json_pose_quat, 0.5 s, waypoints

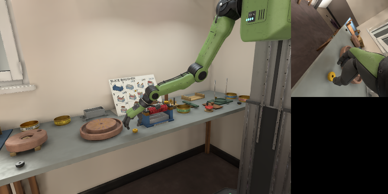R 541 -379 51, 0 -35 -94, 100 -1 1, 46, tips 15 17 125, 23 77 126, 7 77 125, -10 40 66. Base. Camera 829 452 438, -40 -88 -25, -90 42 -5
{"arm": {"position": [0.541, -0.379, 0.051], "rotation": [0.126, 0.701, 0.691, -0.122], "gripper": 0.046, "thumb": [0.015, 0.017, 0.125], "index": [0.023, 0.077, 0.126], "middle": [0.007, 0.077, 0.125], "ring": [-0.010, 0.040, 0.066]}, "base": [0.000, 0.000, 0.000]}

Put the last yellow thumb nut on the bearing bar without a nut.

{"arm": {"position": [0.522, -0.384, 0.067], "rotation": [0.020, 0.863, 0.504, -0.013]}}
